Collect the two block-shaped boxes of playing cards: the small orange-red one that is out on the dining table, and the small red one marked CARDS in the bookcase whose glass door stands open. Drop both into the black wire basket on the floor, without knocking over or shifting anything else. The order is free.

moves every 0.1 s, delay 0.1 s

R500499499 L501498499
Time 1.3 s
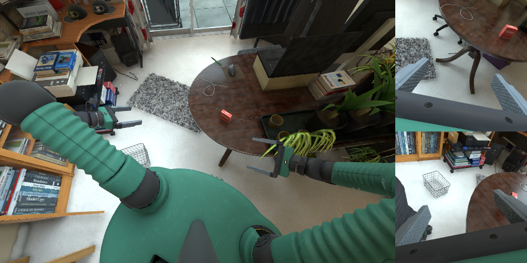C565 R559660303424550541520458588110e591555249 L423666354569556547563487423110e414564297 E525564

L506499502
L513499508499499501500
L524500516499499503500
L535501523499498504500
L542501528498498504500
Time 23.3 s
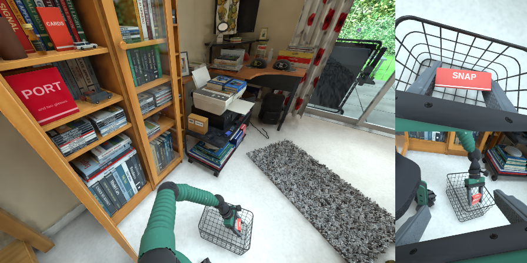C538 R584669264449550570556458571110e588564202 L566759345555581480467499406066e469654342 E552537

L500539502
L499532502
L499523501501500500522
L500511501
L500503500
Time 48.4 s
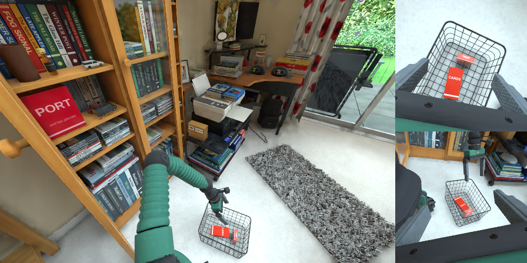C538 R584669264449550570556458571110e588564202 L543729356548588492485500401110e463609345 E552537

done
